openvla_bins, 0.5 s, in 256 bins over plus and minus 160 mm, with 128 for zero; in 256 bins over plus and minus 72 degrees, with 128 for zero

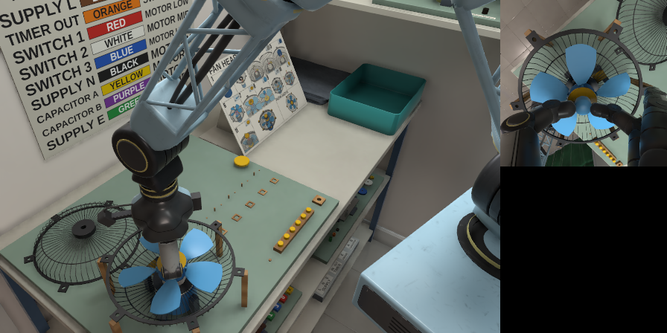R -152 170 745, -4 75 66, -26 -65 72, 22, tips 0 -25 157, 30 110 169, 0 21 159, -30 111 168. Base. Camera 763, 2 -78 -63

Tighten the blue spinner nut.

128 128 128 126 180 169 12 128 128 128 128 125 129 128 128 128 128 121 131 128 128 128
